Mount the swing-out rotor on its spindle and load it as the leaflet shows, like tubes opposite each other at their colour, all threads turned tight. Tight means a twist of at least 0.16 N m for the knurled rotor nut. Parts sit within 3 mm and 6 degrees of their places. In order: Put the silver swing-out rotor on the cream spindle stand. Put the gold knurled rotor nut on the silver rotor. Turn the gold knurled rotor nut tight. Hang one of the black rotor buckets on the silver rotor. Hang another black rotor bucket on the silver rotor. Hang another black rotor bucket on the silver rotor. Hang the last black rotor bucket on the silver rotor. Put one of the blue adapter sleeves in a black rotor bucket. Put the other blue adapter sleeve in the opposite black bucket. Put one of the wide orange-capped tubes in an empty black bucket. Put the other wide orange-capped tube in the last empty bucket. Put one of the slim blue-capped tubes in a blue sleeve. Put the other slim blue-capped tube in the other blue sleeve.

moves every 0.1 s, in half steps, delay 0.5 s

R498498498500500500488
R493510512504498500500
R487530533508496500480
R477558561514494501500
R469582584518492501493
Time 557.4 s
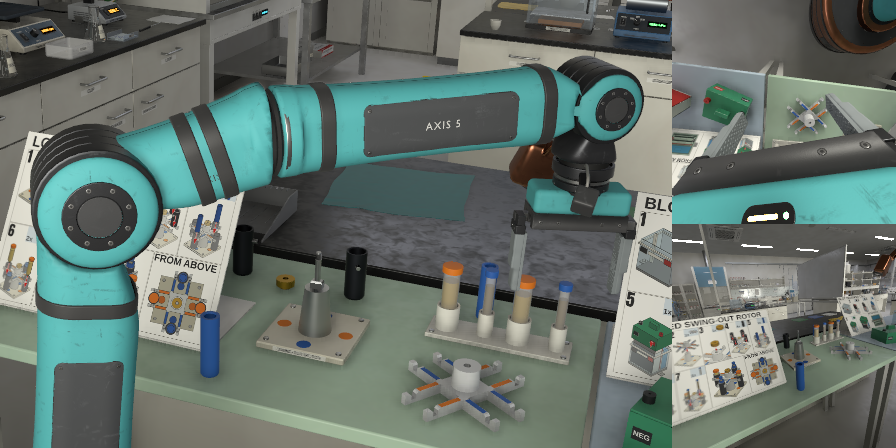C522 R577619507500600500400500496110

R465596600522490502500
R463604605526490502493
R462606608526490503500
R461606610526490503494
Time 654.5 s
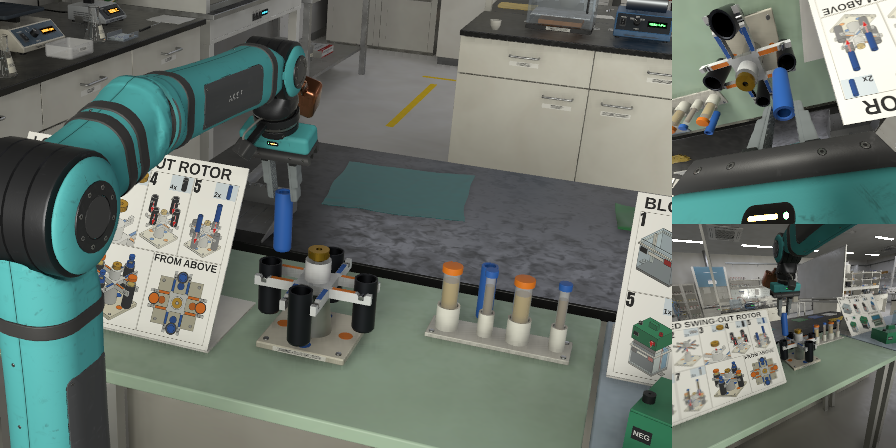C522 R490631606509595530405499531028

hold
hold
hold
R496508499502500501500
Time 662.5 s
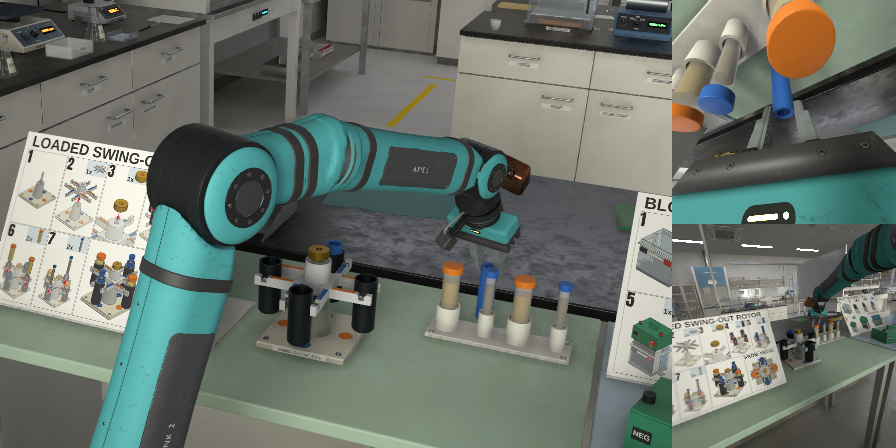C522 R577667624527589537419500559028

R468366469500498500500
R450376451500496500500
R434392437
R419418420500496500500
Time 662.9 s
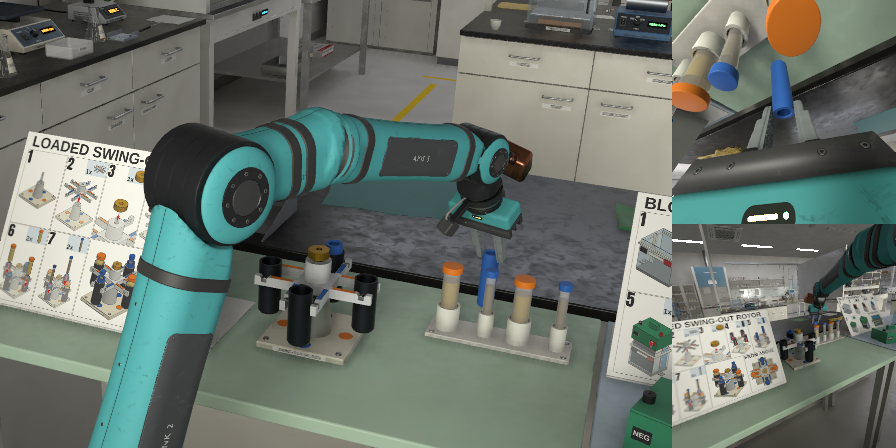C522 R577661624527589537419500558028

R406442410
R397464404
R391476404500498500500
R385484409
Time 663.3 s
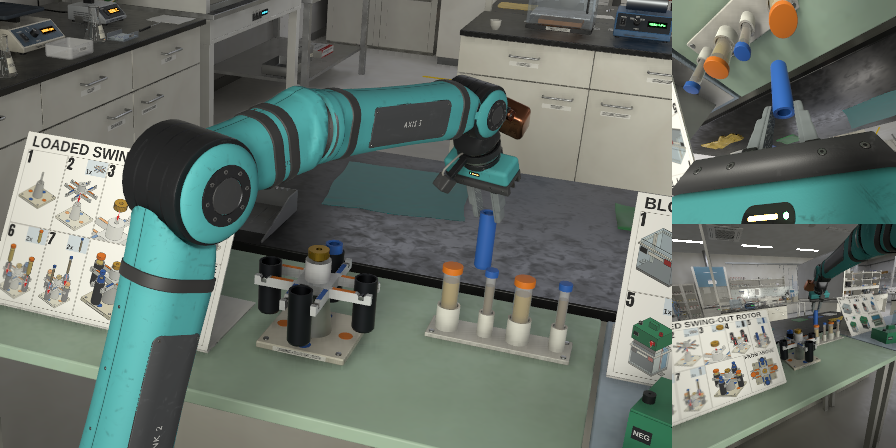C522 R572639619526589538418500557028

R381488415498496501500
R376490422
R372488430
R366488439500498500500
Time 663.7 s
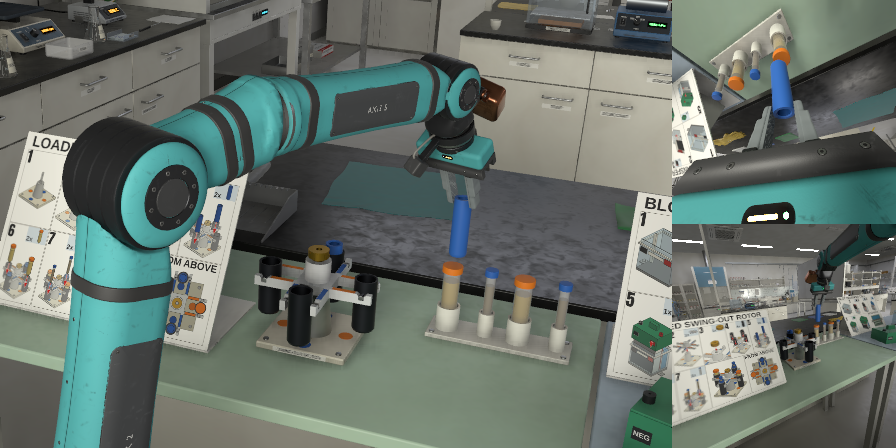C522 R557630605526589538417500556028

R363488447500498500500
R362492454501496502500
R362496458
R366506462
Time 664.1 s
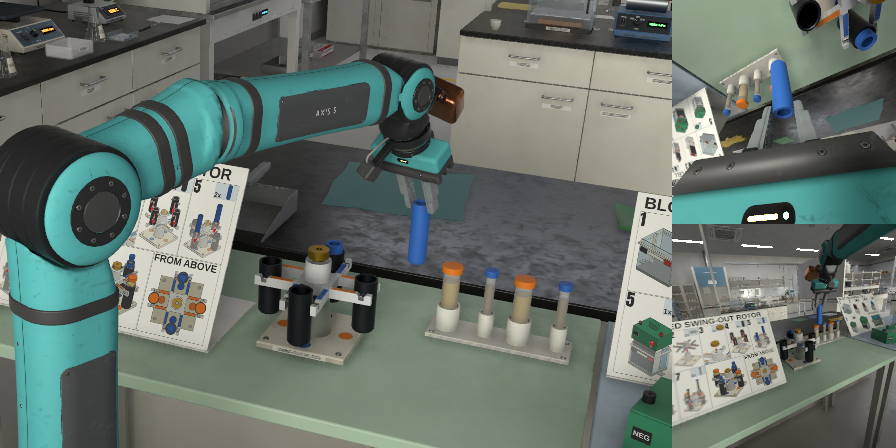C522 R542628594526589538416500555028

R375516466
R403532473500498500500
R430544481
R460538489
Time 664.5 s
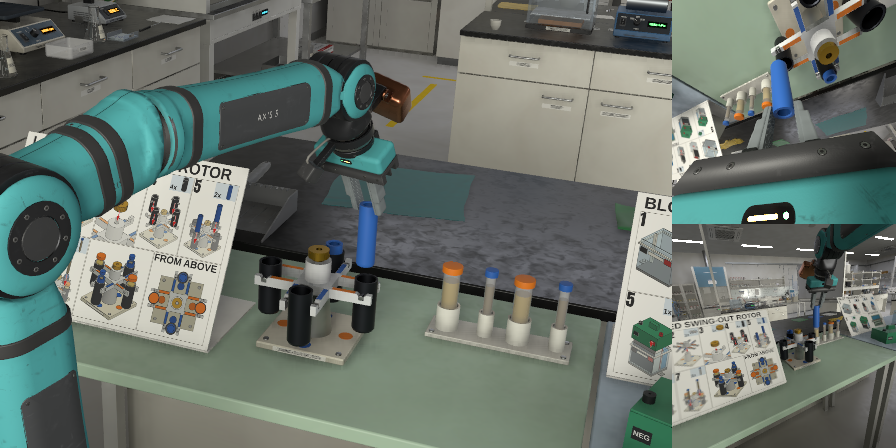C522 R521627585526589539416501554028

hold
R492506497501498502500
hold
hold
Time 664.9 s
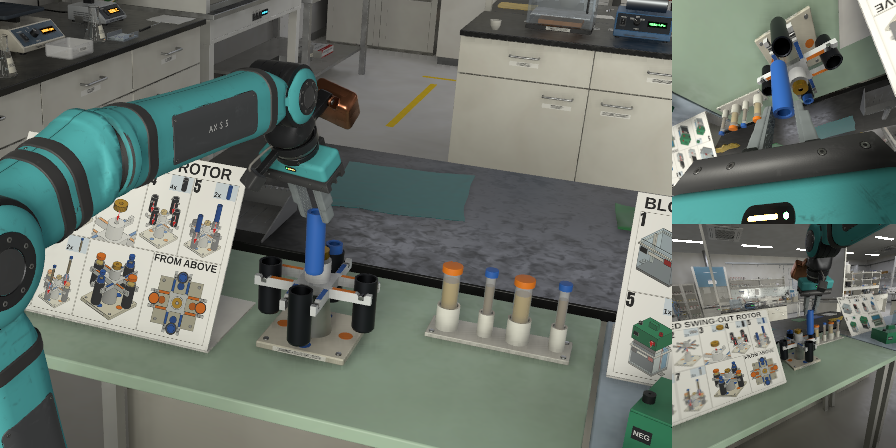C522 R500630580525589539415501553028

hold
R501508497
R503518497499500498500
R503534497
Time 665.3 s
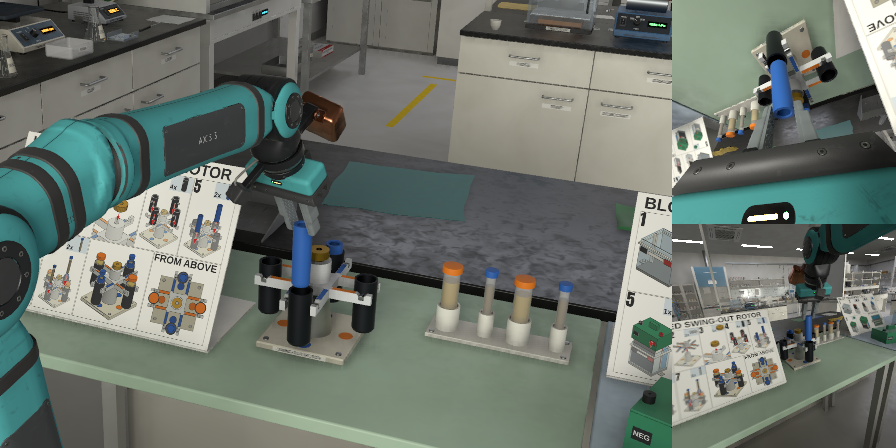C522 R496634579524589539415500552028

R501546497
R499554498
R499560498
R499562498
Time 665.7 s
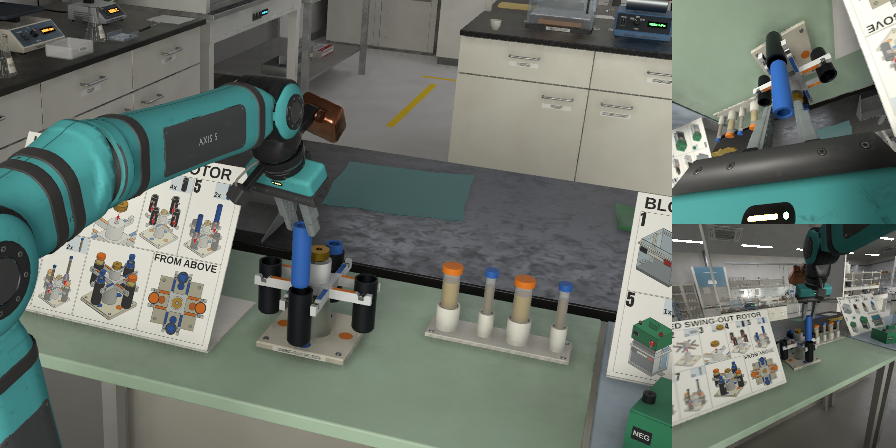C522 R496635579524589539414500552028

R499562498
R499560498
R498556496
R499546498
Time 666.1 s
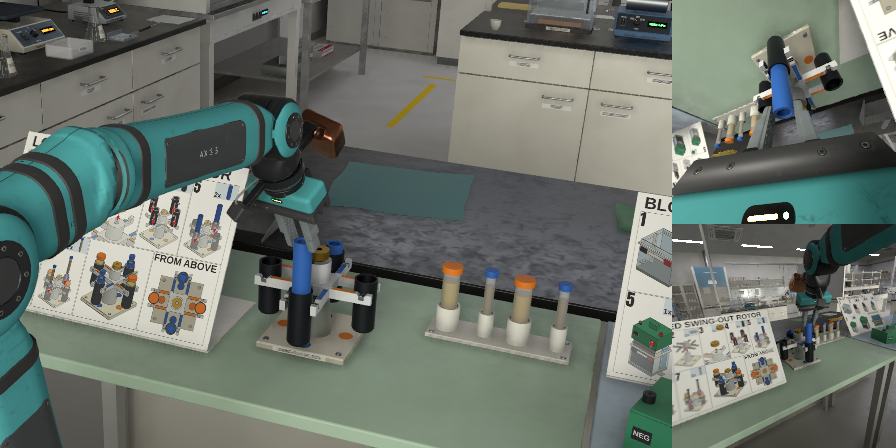C522 R497642579524589539414501552028

R498536496
R499522498
hold
hold
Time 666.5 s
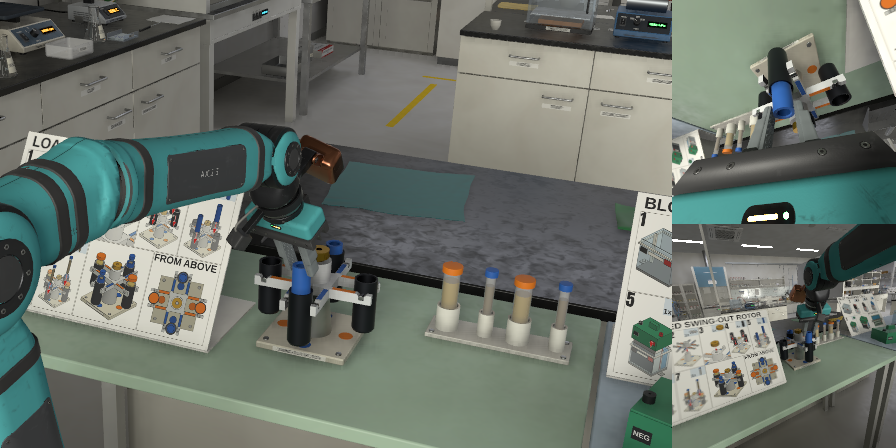C522 R497652579524589539414501552028

hold
R499500498500500500517
hold
hold
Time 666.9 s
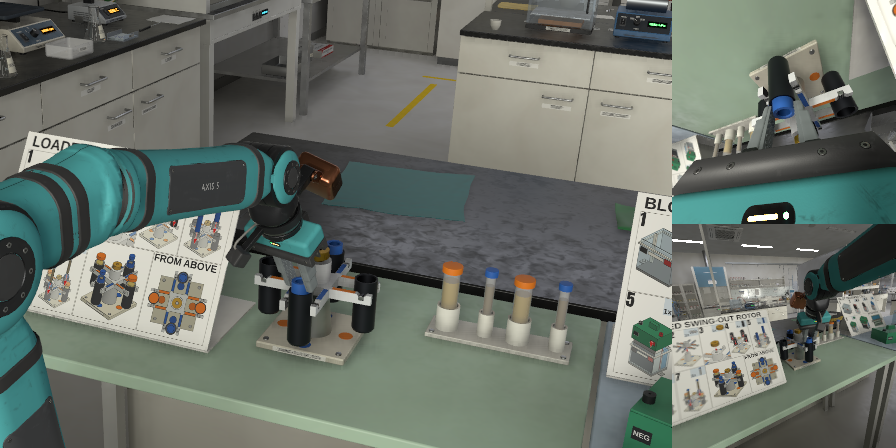C522 R496658579524589539414501552028

hold
R501496497
R501494497
R501490497
R506478499500500500503
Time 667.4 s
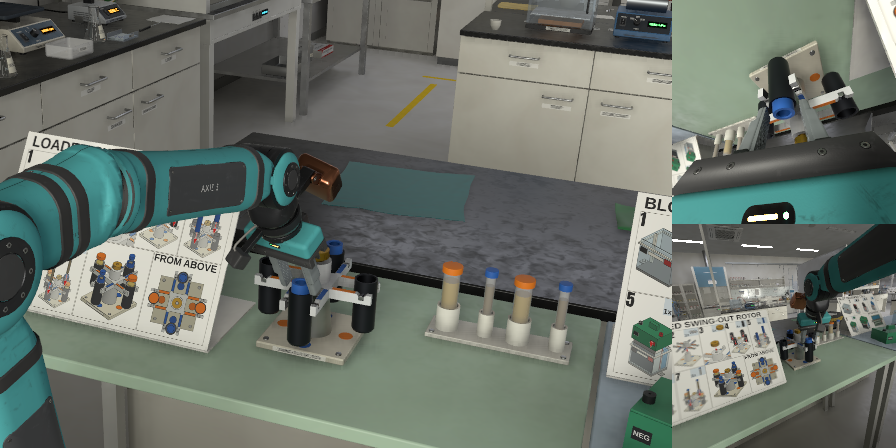C522 R496658579524589539414501552042

R517464499500502500505
R547460504500504500500
R583464506500506500503
R613474509500506500500
R630486512498508501500
R635492517498508501500
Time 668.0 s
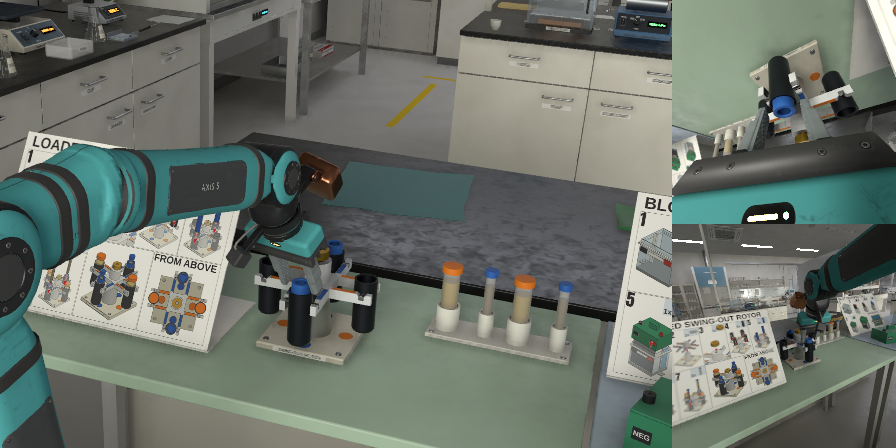C522 R497657579524589539414501552048

R634494528498508501503
R631496541500508500500
R625496554500508500500
R618496568499508498500
